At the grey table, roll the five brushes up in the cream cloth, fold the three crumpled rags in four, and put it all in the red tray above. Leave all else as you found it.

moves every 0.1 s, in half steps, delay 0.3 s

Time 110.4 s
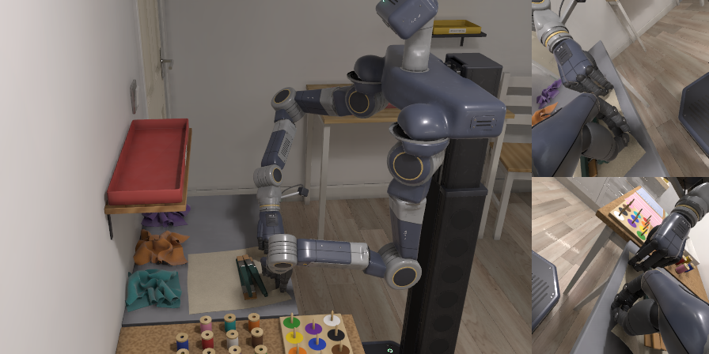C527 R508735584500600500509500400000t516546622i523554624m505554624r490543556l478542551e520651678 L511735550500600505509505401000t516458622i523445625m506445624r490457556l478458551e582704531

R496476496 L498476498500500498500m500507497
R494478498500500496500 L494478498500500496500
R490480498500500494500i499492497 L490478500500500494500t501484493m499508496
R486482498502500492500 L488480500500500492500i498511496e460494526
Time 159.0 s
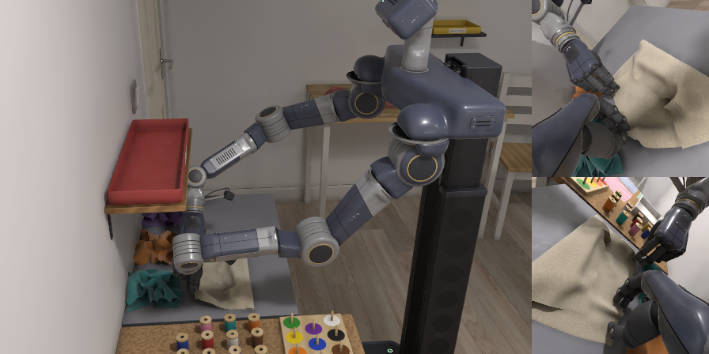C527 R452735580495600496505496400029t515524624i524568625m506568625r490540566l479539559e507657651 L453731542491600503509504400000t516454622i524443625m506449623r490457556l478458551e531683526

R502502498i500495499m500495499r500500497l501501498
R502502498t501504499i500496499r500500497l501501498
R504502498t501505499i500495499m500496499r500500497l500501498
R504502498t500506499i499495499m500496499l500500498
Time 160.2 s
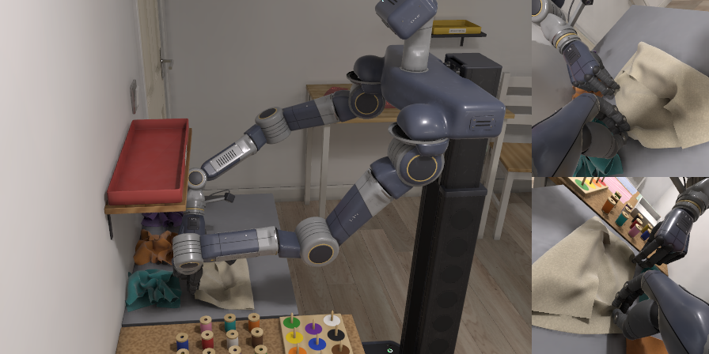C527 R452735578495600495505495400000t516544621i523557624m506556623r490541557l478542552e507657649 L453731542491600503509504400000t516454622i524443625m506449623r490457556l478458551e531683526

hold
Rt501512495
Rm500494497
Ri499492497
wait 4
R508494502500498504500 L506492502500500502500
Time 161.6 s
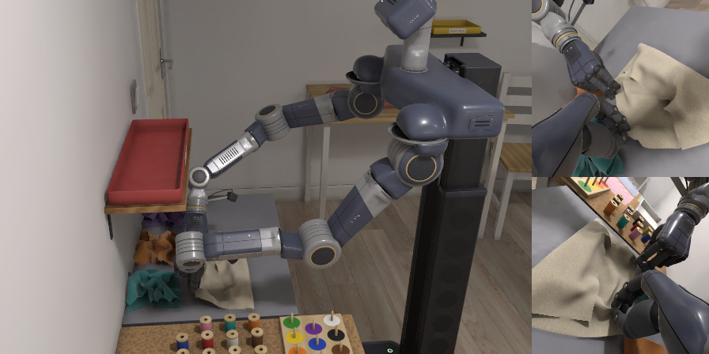C527 R454732578490599495508496400000t516543621i523556624m506555623r490543556l478542551e507654654 L454729543487599503509505400000t516454622i524443625m506449623r490457556l478458551e534685526

R518480504500500514500 L522478500500500514500
R518478502500500514500 L522478502498500514500
R520480500498500514500 L524480502498500514500
R524482502498500514500 L524482502498500514500
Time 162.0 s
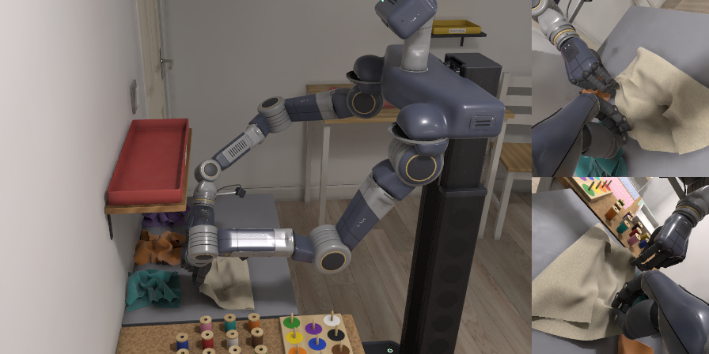C527 R456728578481598494508496400000t516543621i523556624m506555623r490543556l478542551e509652660 L457725543479598502509504401000t516454622i524443625m506449623r490457556l478458551e539689527

R524482502498500514500e506476524 L526484502500500514500
R526482502498500514500 L528484502500500512500
R530484502500500514500 L530484502500500512500
R532486504500502514500 L532486504498500512500
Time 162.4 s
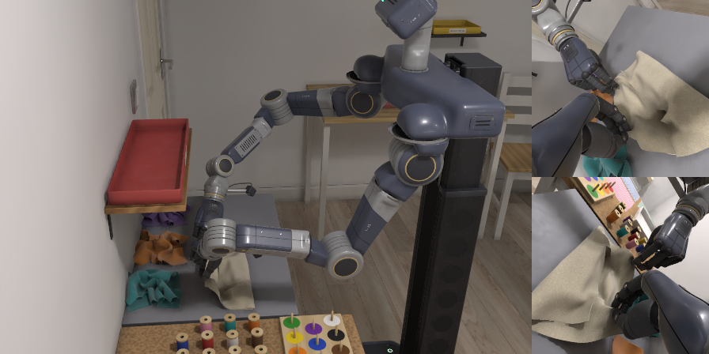C527 R460724579471595493509496400000t516543621i523556624m506555623r490543556l478542551e511648666 L461721543469595501509504400000t516454622i524443625m506449623r490457556l478458551e546694528

R532486504498502514500 L532488504498498510500
R532486504498500514500 L530488502500498510500
R530490502500500512500e490446492 L528488500500500510500
R530494500500500510500e500480502 L528492502500500510500
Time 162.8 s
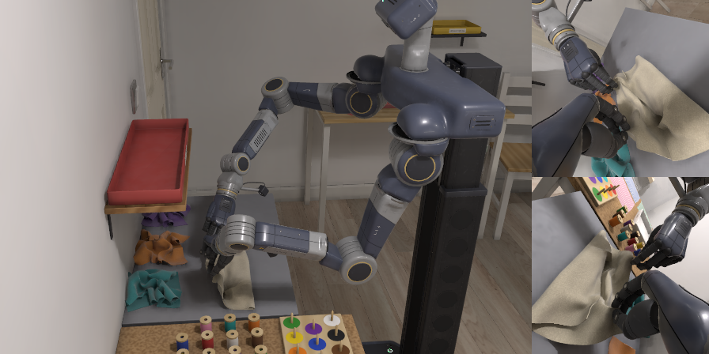C527 R466720580459591493508496400000t516543621i523556624m506555623r490543556l478542551e511638672 L468717544459591500509504401000t516454622i524443625m506449623r490457556l478458551e557699529

R534498500498500510500e524542530 L530496502500500510500
R536500502498500512500 L534498502498500510500
R532500504500500514500 L538500504498500510500
R532500504500500514500 L540504504500500510500
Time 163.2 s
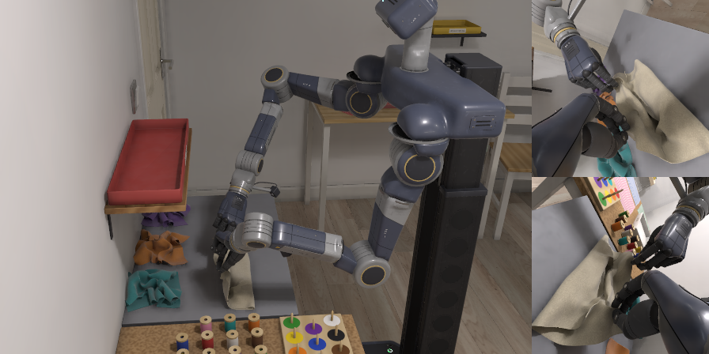C527 R471718580452588492509496400000t516543621i523556624m506555623r490543556l478542551e511632672 L473716544453588500509505401000t516454622i524443625m506449623r490457556l478458551e563701529

R532504502500502512500 L540506502500500510500
R530506502498502512500 L538508500498500510500
R530510502498500512500 L536512502498500510500
R528514504500500512500 L534514502500500508500
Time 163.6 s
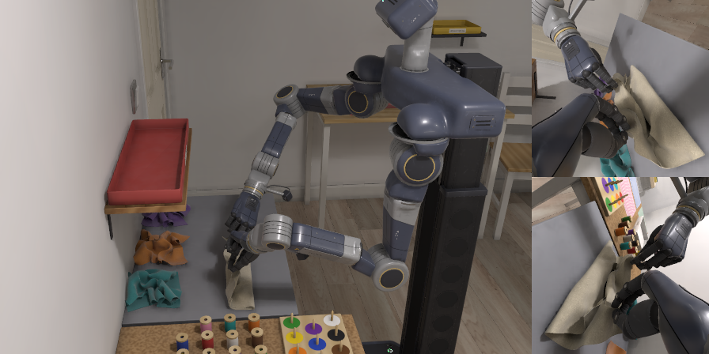C527 R479719581443582492509496400000t516543621i523556624m506555623r490543556l478542551e525654682 L482716545446584499509504401000t516454622i524443625m506449623r490457556l478458551e577704528

R526514504500500512500 L532518502500500508500
R524516502500500512500 L530520502500500508500
R524518502500500512500 L530520502500500508500
R524516502500500512500 L528520500500500508500
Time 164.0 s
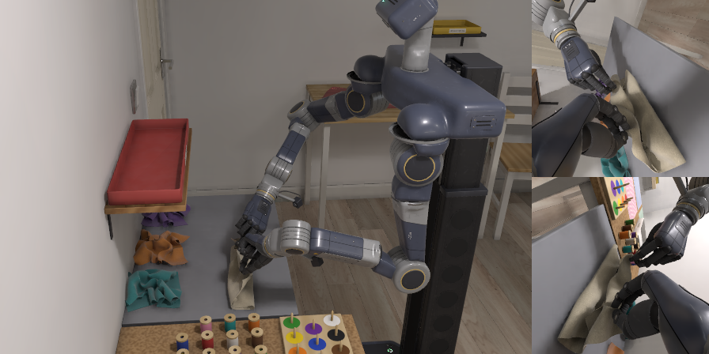C527 R484721582436576491509496400000t516543621i523556624m506555623r490543556l478542551e536666684 L489719545440580498509504400000t516454622i524443625m506449623r490457556l478458551e590704527

R520510500500500508500 L522516500498500506500
L512506500
hold
R500502500
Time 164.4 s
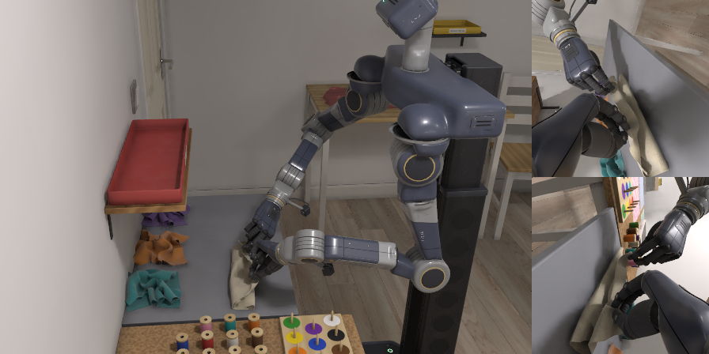C527 R488724582430571491509496400000t516543621i523556624m506555623r490543556l478542551e545673684 L494723546436577498509504400000t516454622i524443625m506449623r490457556l478458551e598702526

hold
hold
hold
L502500500
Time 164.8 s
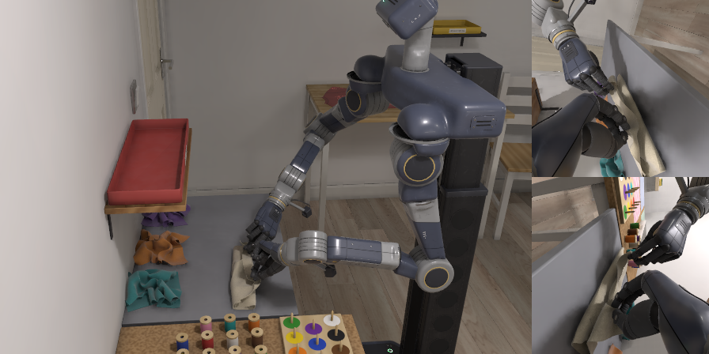C527 R489725582430571491509496400000t516543621i523556624m506555623r490543556l478542551e547675684 L495723546436577497509504400000t516454622i524443625m506449623r490457556l478458551e600702526

hold
hold
hold
hold
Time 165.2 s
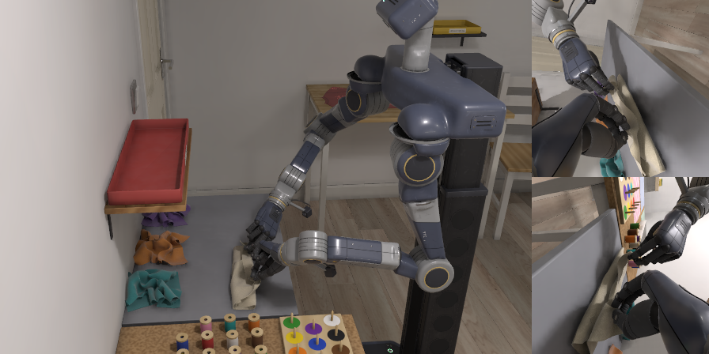C527 R489725582430571491509496400000t516543621i523556624m506555623r490543556l478542551e547675684 L495724546436577497509504400000t516454622i524443625m506449623r490457556l478458551e600702526

hold
hold
hold
hold
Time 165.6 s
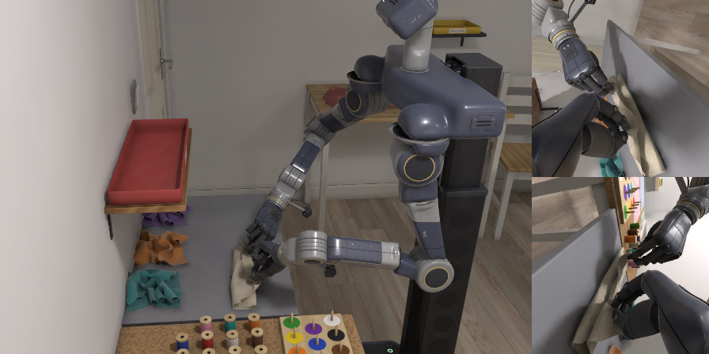C527 R489725582430571491509496400000t516543621i523556624m506555623r490543556l478542551e547675684 L495724546436577497509504400000t516454622i524443625m506449623r490457556l478458551e600702526

hold
R506502500498498510500 L504502500
R508504502496494520500 L506506500500498502500
R510504502496492522500 L508508500500500504500
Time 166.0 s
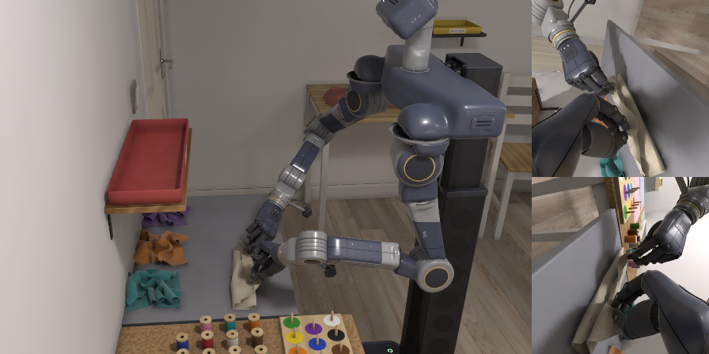C527 R489725582430571491509496400000t516543621i523556624m506555623r490543556l478542551e547675684 L495724546436577497509504400000t516454622i524443625m506449623r490457556l478458551e600702526

R510506502496492522500 L506508500500500504500
R510506502496492520500 L506510500
R508506502498492520500 L506508500500500502500
R508506502498490522500 L506508500
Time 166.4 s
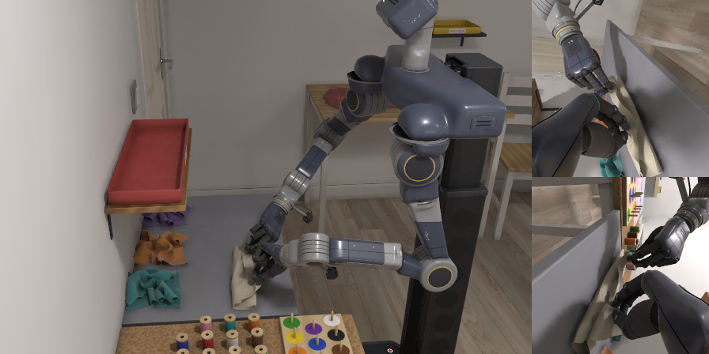C527 R490725582421559485515495401000t516543621i523556624m506554623r490543556l478542551e558680684 L496725546434575497509504400000t516454622i524443625m506449623r490457556l478458551e603701526

R508506502496490522500 L506508500500500502500
R508508504494492522500 L506506500
R508508502494490522500 L506506500
R508510502494490520500 L504508500
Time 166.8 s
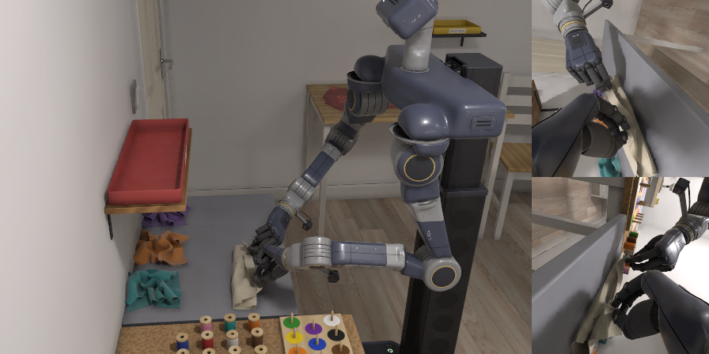C527 R491726582414547479522496402000t516543621i523556624m506554623r490543556l478542551e565682683 L497727546434575497509504400000t516454622i524443625m506449623r490457556l478458551e604701525

R508510504494490520500 L504508498
R506510504492490522500 L504506498
R506508502492490522500 L504506498
R508508502494490522500e502506492 L504506500
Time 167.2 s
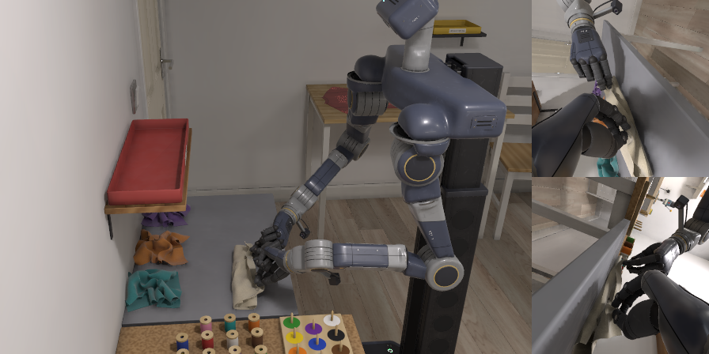C527 R493728583410531471529495404000t516543621i523556624m506554623r490543556l478542551e575686680 L497729546433575497509504400000t516454622i524443625m506449623r490457556l478458551e606700525

R506508504494490520500e490502498 L504506500
R504506504496494512500e492500500
hold
hold
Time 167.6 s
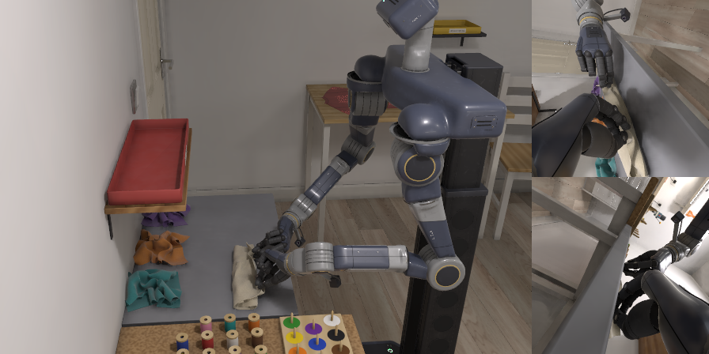C527 R494729583409512462538496408000t516543621i523556624m506554623r490543556l478542551e578688677 L498730546433574497509504400000t516454622i524443625m506449623r490457556l478458551e607700525

hold
hold
hold
hold
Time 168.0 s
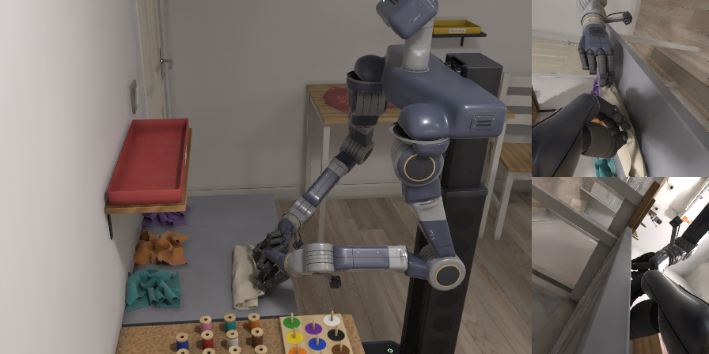C527 R494729583409510461539496408000t516543621i523556624m506554623r490543556l478542551e578688677 L498731546433575497509504400000t516454622i524443625m506449623r490457556l478458551e607700525

hold
Rt501512496m500495498
R504500500t501506498i499495498m500498499r500498502l500500501 L502500500
Rt500495502i500501500m500503501r500499503l501498506
R504500500t499490503i501504501m500506502r500499506l501498507 L504500498
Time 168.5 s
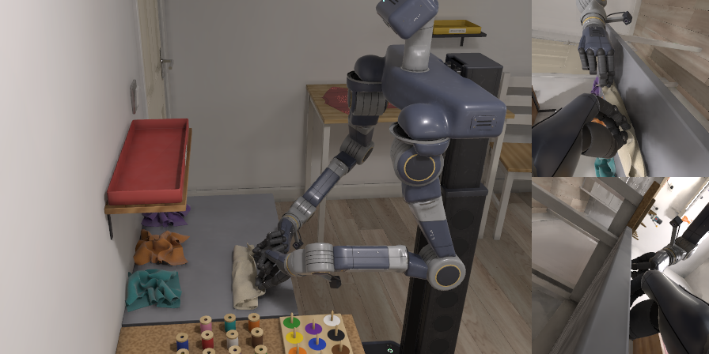C527 R494729583409511461539496408000t516543621i523556624m506554623r490543556l478542551e578688677 L498731546433575497509504400000t516454622i524443625m506449623r490457556l478458551e607700525

Rt499489503i501505501m500506502r500499505 L504500498
Rl500499503
Rt500495500i500503500m500503500r500500502
R502500500r500500502
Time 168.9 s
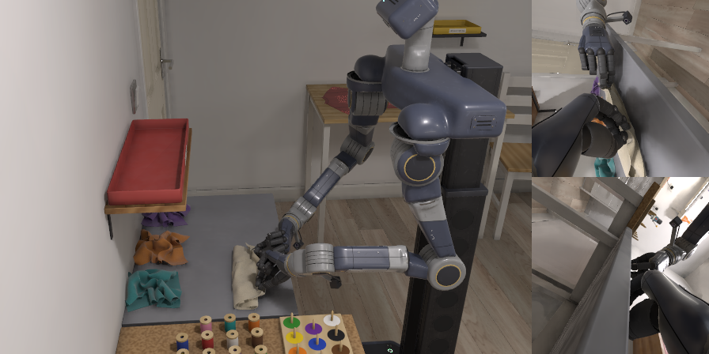C527 R494730584409511461539496408007t515537624i524559625m506559625r490541561l479540557e578688677 L498731546433575497509504400000t516454622i524443625m506449623r490457556l478458551e607700525

R504500500r500500502l500500501 L502500500
Ri500501500m500501500r500500502
Rt500498500i500503500m500503500
Rr500499501
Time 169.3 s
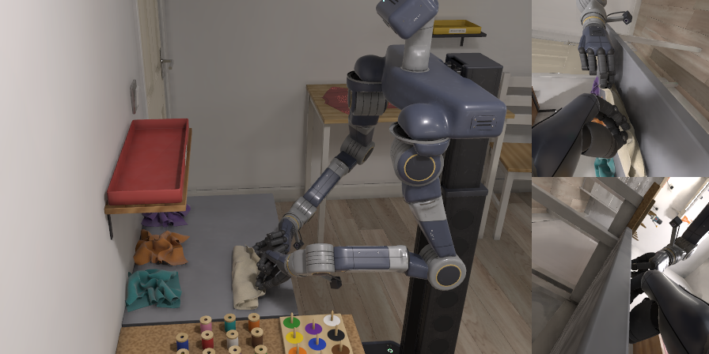C527 R494730584409511461539496408017t515531624i524563625m506563625r490541564l478539559e578688677 L498731546433575497509504400000t516454622i524443625m506449623r490457556l478458551e607700525

R504500502t500497500i500503500m500503500 L502500498
R508498504502500498500 L504502498
R512496506502500494500t500497500i500503500m500503500 L506504498
R514494506502500494500i500502500m500502500 L506504498
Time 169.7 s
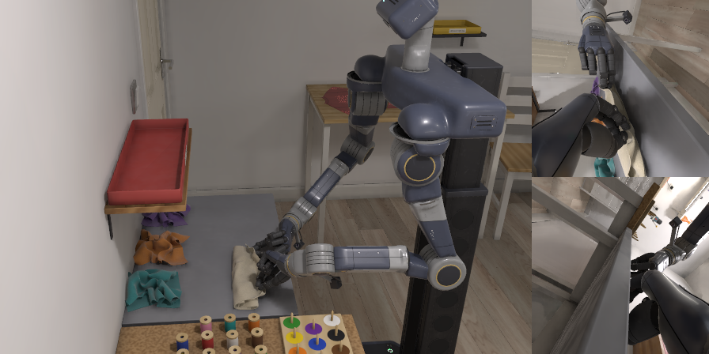C527 R495730584409511461539496408022t515528624i524566625m506566625r490540566l478539560e578688677 L498731546433575497509504400000t516454622i524443625m506449623r490457556l478458551e607700525

R514496504504498494500t500497500i500503500m500503500 L504504498
R514496504504498494500 L504504498
R514496506502500494500t500497500i500502500m500502500 L504504498
R512496506502500492500 L506502498
